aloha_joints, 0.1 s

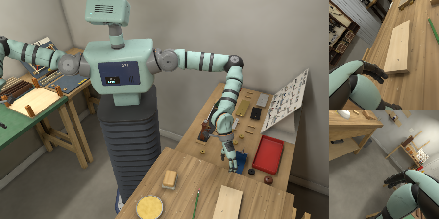R joints 30 114 -28 118 -121 73 -137, 397 -465 420, 0 0 -100, 87 -50 0, 81, tips 13 -10 103, 18 89 104, 3 90 105. L joints 22 90 -46 108 58 -52 82, 419 470 196, 0 -1 -100, -94 -34 0, 54, tips 12 -6 104, 20 -72 105, 6 -72 105. Torso joints 431. Base. Camera 1100 223 1081, -77 -1 -63, 2 100 -5
[0.379, 1.564, -0.806, 1.883, 1.019, -0.899, 1.432, 0.67, 0.012, -0.006, 0.104, 0.020, -0.072, 0.105, 0.006, -0.072, 0.105, 0.522, 1.985, -0.481, 2.054, -2.119, 1.277, -2.384, 1.00, 0.013, -0.010, 0.103, 0.018, 0.089, 0.104, 0.003, 0.090, 0.105, 0.431, 0.000, 0.000, 0.000]

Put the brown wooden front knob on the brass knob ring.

[0.345, 1.574, -0.807, 1.738, 1.042, -0.851, 1.442, 0.67, 0.012, -0.006, 0.104, 0.020, -0.073, 0.105, 0.006, -0.071, 0.105, 0.522, 1.984, -0.481, 2.054, -2.121, 1.279, -2.385, 1.00, 0.013, -0.010, 0.103, 0.018, 0.089, 0.104, 0.003, 0.090, 0.105, 0.431, 0.000, 0.000, -0.001]
